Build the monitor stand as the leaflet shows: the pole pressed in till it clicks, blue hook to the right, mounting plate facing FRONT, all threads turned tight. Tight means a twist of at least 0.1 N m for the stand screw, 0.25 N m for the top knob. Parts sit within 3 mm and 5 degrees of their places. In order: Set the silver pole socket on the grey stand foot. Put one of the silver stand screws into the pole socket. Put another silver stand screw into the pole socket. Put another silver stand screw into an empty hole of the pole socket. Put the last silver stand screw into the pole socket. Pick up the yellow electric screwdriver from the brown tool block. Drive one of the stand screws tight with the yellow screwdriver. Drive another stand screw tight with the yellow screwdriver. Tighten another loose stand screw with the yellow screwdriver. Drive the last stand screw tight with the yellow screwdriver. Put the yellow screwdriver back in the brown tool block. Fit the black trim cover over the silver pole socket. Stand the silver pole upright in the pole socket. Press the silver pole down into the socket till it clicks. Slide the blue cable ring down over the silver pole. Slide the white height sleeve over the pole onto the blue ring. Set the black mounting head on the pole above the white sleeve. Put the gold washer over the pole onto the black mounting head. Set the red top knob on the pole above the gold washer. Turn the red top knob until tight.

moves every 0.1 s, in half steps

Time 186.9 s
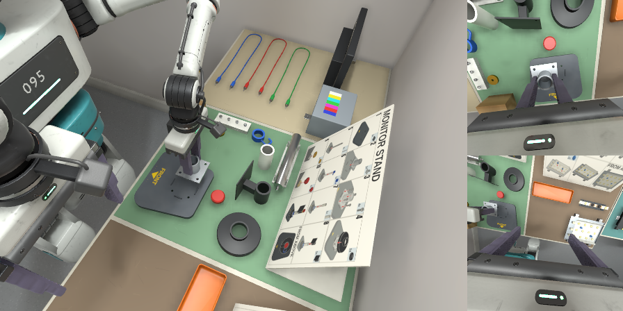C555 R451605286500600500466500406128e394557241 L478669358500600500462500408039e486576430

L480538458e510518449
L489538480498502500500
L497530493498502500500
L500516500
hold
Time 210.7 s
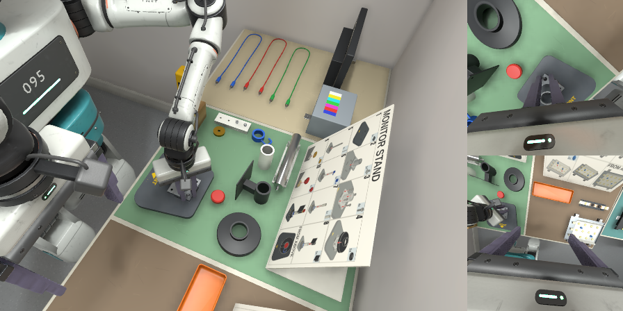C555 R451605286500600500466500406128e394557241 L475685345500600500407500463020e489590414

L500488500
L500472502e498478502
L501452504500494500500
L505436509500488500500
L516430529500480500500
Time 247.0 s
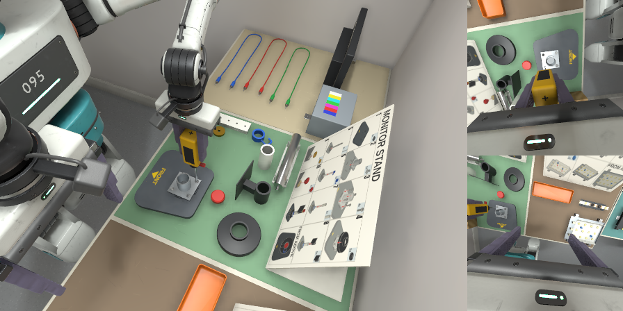C555 R451605286500600500466500406128e394557241 L481652357500600500408500539042e486576431

L500512502
hold
L500514502500502500500
hold
hold
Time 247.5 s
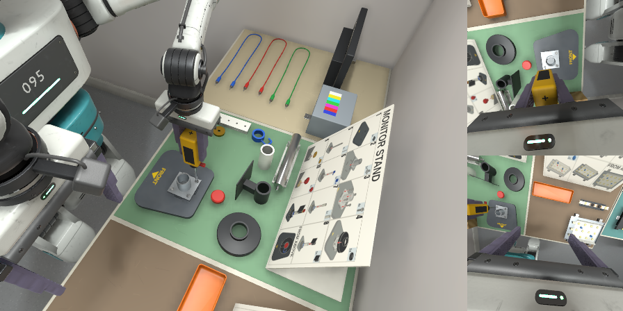C555 R451605286500600500466500406128e394557241 L481652357500600500408500539042e486576432

hold
hold
hold
L500512502
L500506502
L500500502
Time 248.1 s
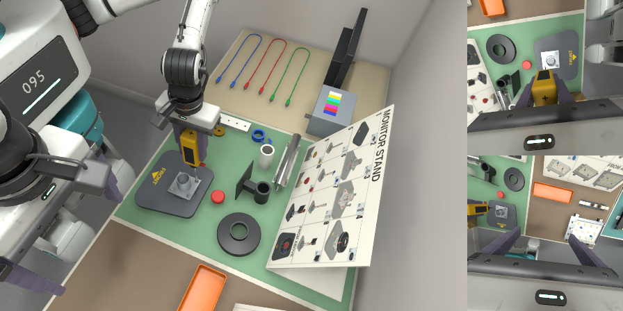C555 R451605286500600500466500406128e394557241 L481652357500600500407500538042e486576432

L500498502500502500500
L500496500500500500500
L500494500
L500490500
L498482500
L498472498
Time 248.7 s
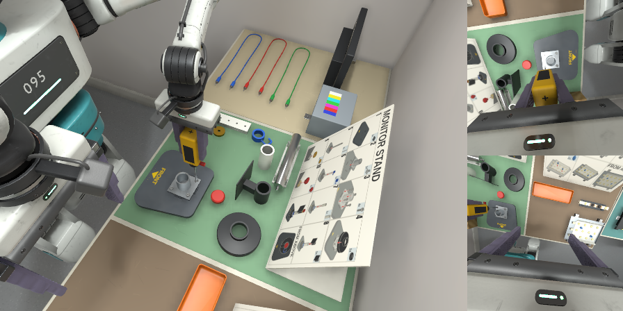C555 R452605286500600500466500406128e394557241 L480651357500600500407500538042e486576432

L495474483
L489484466
L483496457500502500500e503490456
L481500456e501490454
L481502465500502500500e500492462
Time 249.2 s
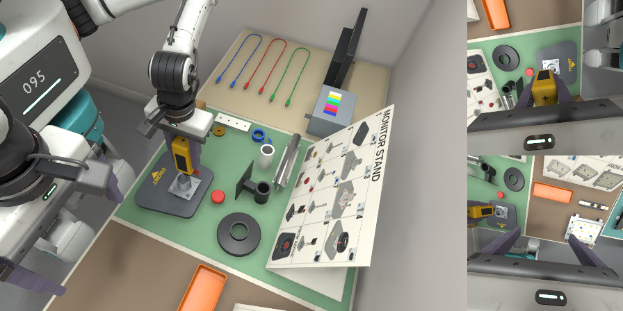C555 R451605286500600500466500406128e394557241 L477648348500600500408500539042e486573423

L486502475e500498474
L492500489
hold
hold
L500498500
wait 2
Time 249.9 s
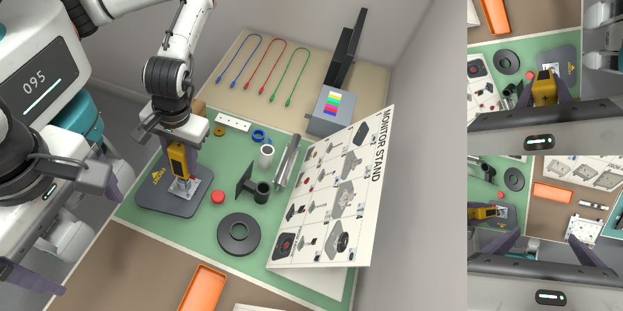C555 R451605286500600500466500406128e394557241 L475648345500600500408500539042e486572419

L500506500
L502512498
L502514498
L500514500
L500514502
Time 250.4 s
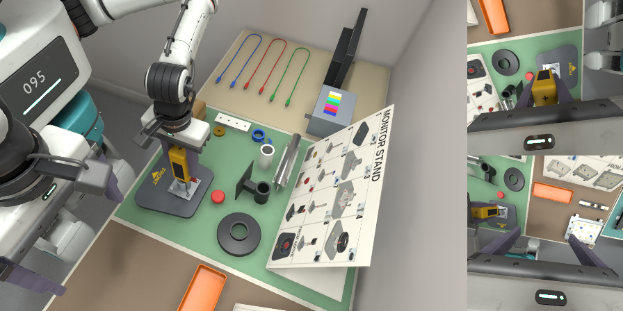C555 R451605286500600500466500406128e394557241 L475651345500600500408500539042e486574419

L500514500
L500516500
hold
hold
hold
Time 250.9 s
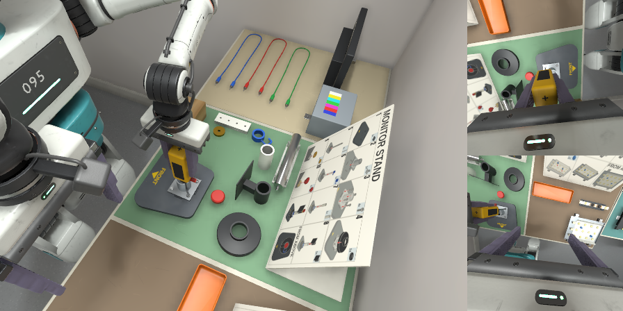C555 R451605286500600500466500406128e394557241 L475651345500600500408500539042e487574419

hold
L502516502
hold
hold
L500516500
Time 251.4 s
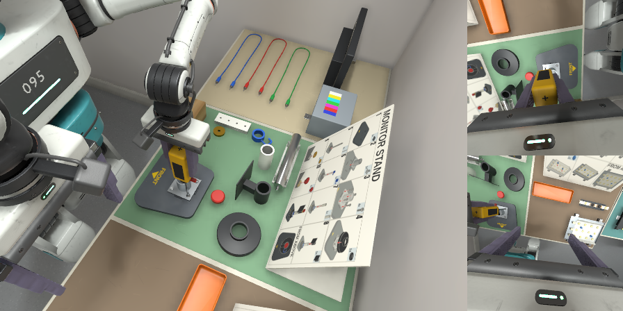C555 R451605286500600500466500406128e394557241 L475651345500600500408500539042e487574419

hold
hold
hold
hold
hold
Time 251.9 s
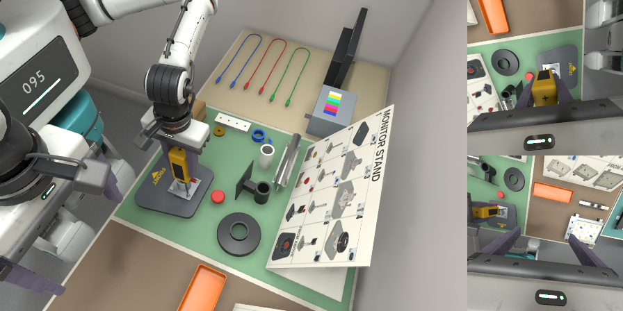C555 R451605286500600500466500406128e394557241 L475652345500600500408500539042e487574418

L500516502
hold
hold
hold
L502514500500502500500
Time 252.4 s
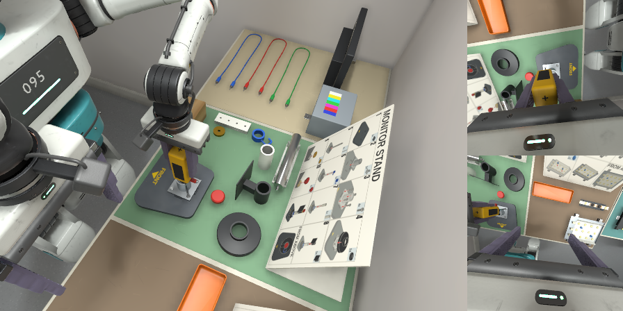C555 R451605286500600500466500406128e394557241 L475652345500600500408500539042e487575419

hold
hold
hold
hold
hold
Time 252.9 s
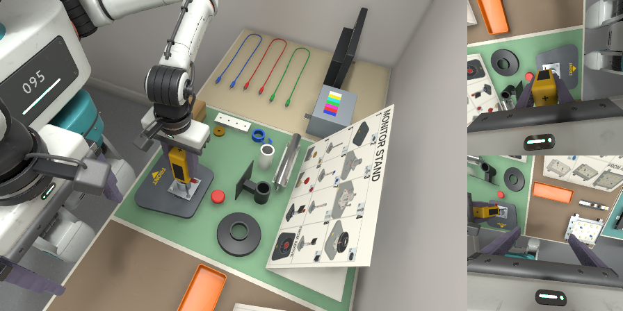C555 R451605286500600500466500406128e394557241 L475652345500600500408500540042e487575418

hold
hold
L500512502
hold
hold
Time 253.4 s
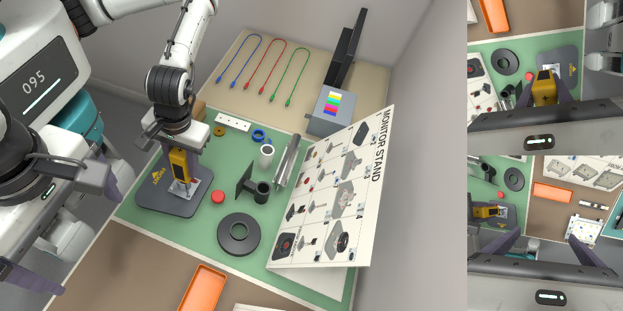C555 R451605286500600500466500406128e394557241 L475652345500600500407500538042e487575418

hold
L500506502
L500500502
L500498500500502500500
L500496500500500500500
L500494500
L500490500
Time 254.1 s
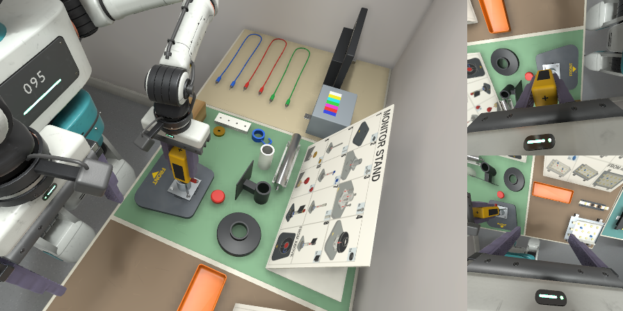C555 R452605286500600500466500406128e394557241 L475652345500600500407500538042e487575419

L500482500
L496472501
L483474505
L468482509
L455490517e495484505
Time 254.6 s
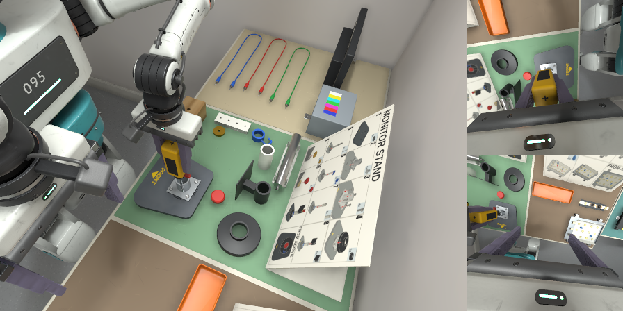C555 R451605286500600500466500406128e394557241 L471648347500600500408500538042e486572420

L456498521502502502500e497488508
L465502519500502500500e498494510
L475502514500502500500e499498508
L487502508
hold
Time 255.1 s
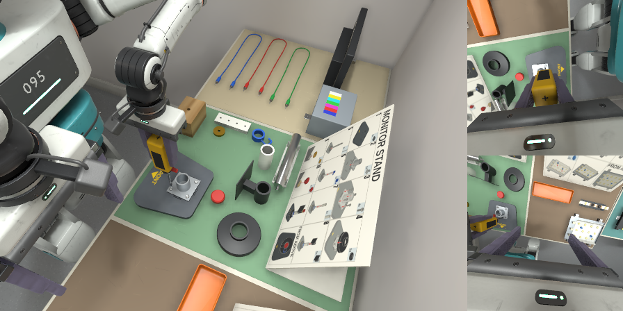C555 R451605286500600500466500406128e394557241 L464648350500600500408500540042e485571422

hold
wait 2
L498504502
L494510501
L496514501
L498514500
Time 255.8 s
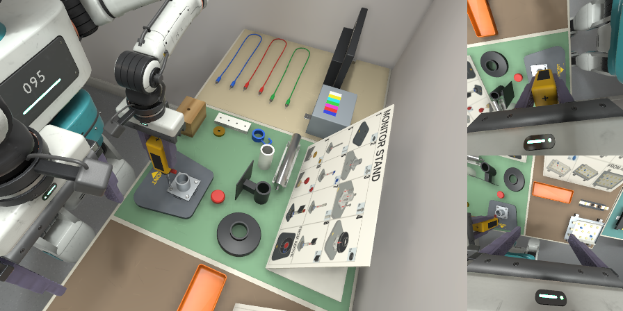C555 R451605286500600500466500406128e394557241 L463651351500600500408500540042e486572421

L500512500
L500514502
L500516502
hold
hold
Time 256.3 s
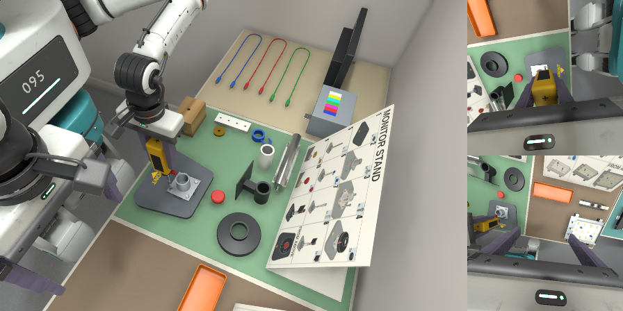C555 R451605286500600500466500406128e394557241 L463651350501600500408501539042e486572421

L502516502
hold
L500516502
L500516502
hold
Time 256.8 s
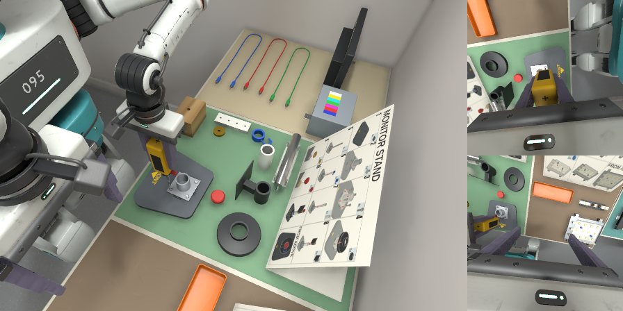C555 R451605286500600500466500406128e394557241 L463651350500600500408501539042e486572421

hold
hold
L500516502
hold
hold
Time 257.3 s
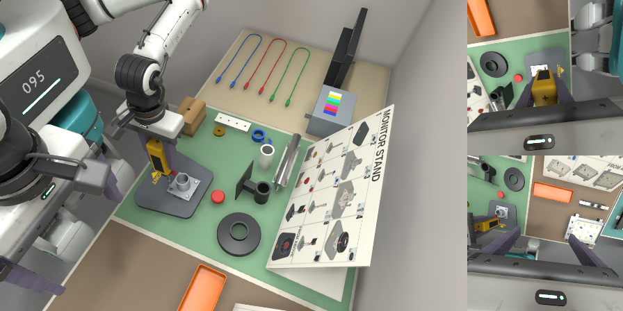C555 R451605286500600500466500406128e394557241 L463652350501600500408501539042e486572421

hold
hold
hold
L502514502
hold
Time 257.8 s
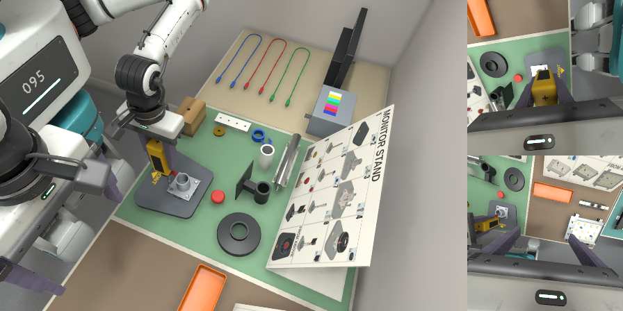C555 R451605286500600500466500406128e394557241 L463652350500600500408501540042e486573421

L500514502
hold
hold
hold
hold
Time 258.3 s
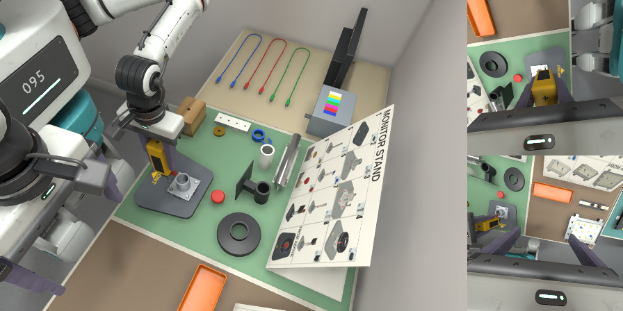C555 R451605286500600500466500406128e394557241 L463652350501600500408501539042e486573421

hold
hold
hold
hold
L500512502
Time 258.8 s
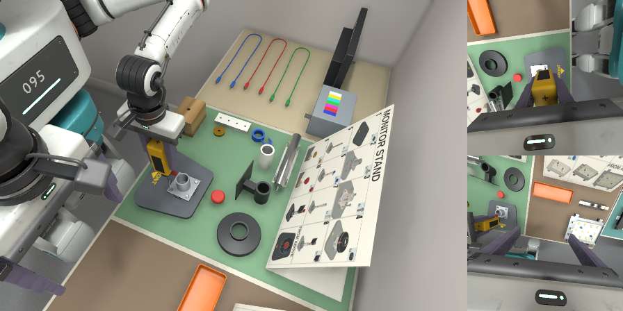C555 R451605286500600500466500406128e394557241 L463652350500600500407500537042e486573421

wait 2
L500506502
L500500502
L500498502500504500500
L500496502500500500500
L500494500
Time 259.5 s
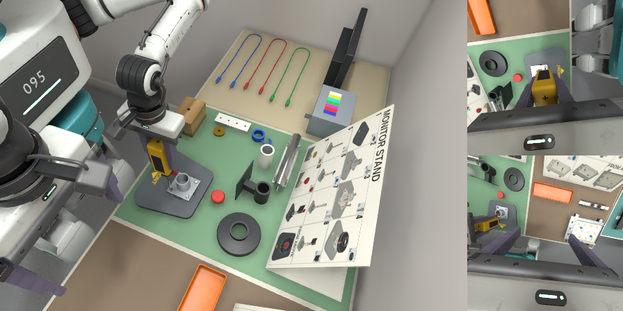C555 R451605286500600500466500406128e394557241 L463652350500600499407501537042e486573421

L500490500
L500480500
L500466502
L502454514
L504446527e488474535
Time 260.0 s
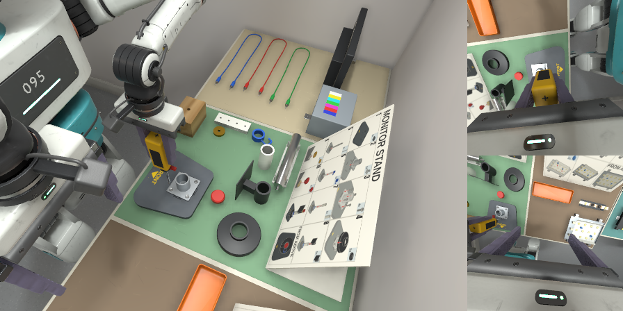C555 R451605286500600500466500406128e394557241 L463646352500600500407501538042e485570423

L508446554e484478562
L508450578502502500500e480488586
L509460593e474498599
L511468595e468506600
L511476585e468514588
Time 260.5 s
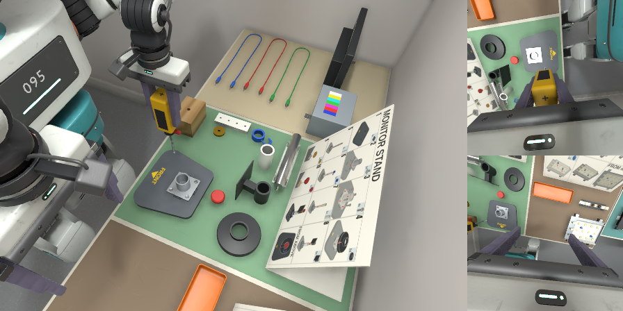C555 R451605286500600500466500406128e394557241 L465634370500600499408501539042e479568447

L509482572e470516574
L506486564e469514564
L506488562
L509488572500502500500
L511488585
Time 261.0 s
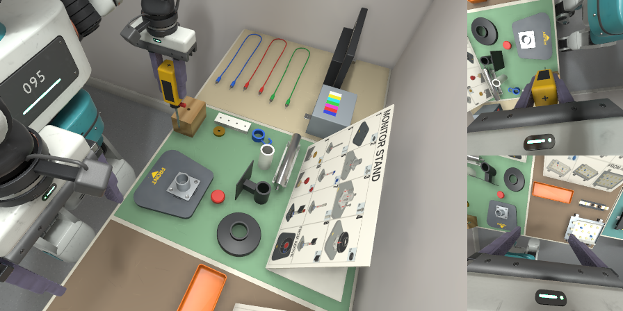C555 R451605286500600500466500406128e394557241 L468630391500600499408501539042e469574466

L511492593
L511500595
L510516579
L507530558
L505534533504502501500
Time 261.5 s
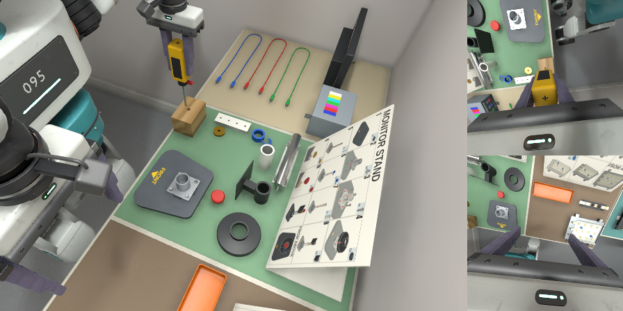C555 R451605286500600500466500406128e394557241 L470633413500600499408501539042e452587484

L502528512502502500500
L502514502
hold
hold
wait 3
L503502507
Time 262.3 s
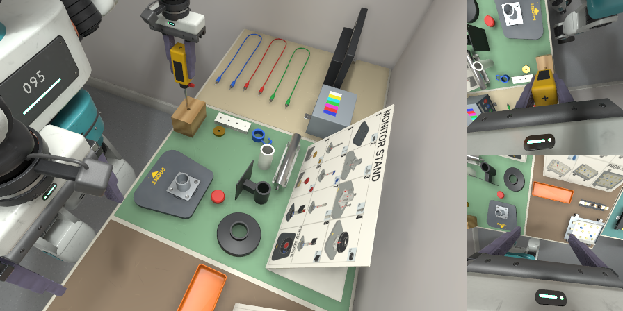C555 R451605286500600500466500406128e394557241 L471637415500600500408500540042e450589485

L504510513
L502520511
L502530502
L502544498
L500554500
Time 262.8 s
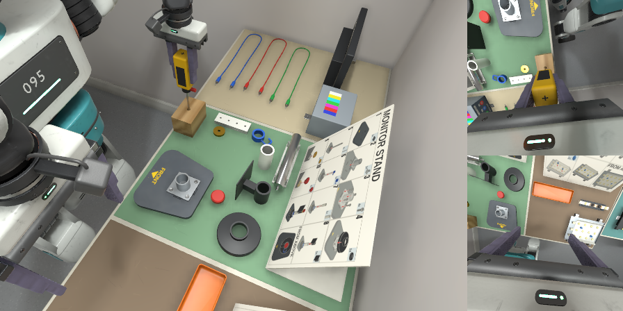C555 R451605286500600500466500406128e394557241 L472644417500600500408500540042e448591486

L498554500
L500546500
L500530500
L500518500
hold
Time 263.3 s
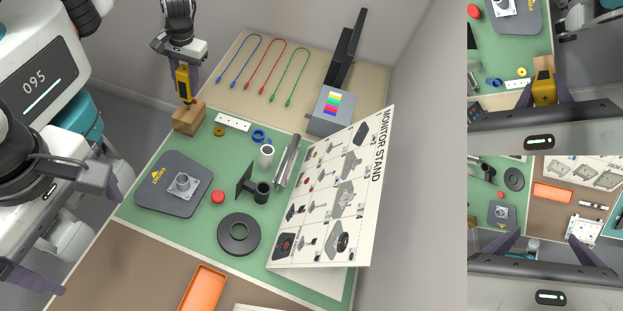C555 R451605286500600500466500406128e394557241 L471655417500600500408500540042e446594487

L500500500
hold
hold
L500500500500500500518
hold
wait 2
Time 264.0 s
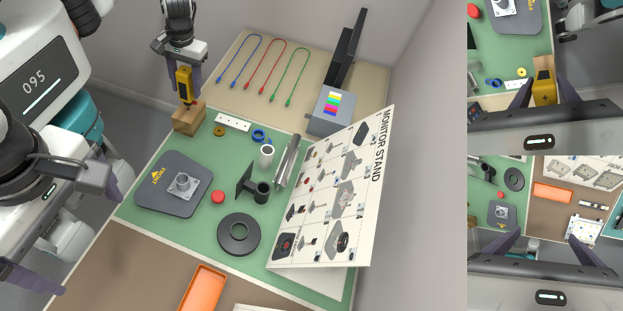C555 R451605286500600500466500406128e394557241 L471656417500600500408500540060e446594488

hold
hold
R506492503 L500486500
R515486508 L500472500
R528496517500502500500 L500454500
R543518523500504500460 L500438500
